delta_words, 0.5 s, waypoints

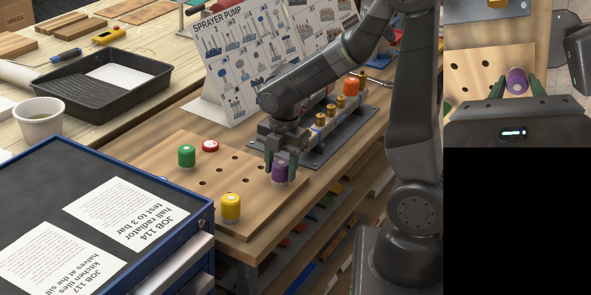R 140 794 1182, 0 100 0, 82 0 -57, 49. Base. Camera 846, 0 53 85, 100 0 0

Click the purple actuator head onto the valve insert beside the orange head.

R right 2 up 29 away 2 close 17
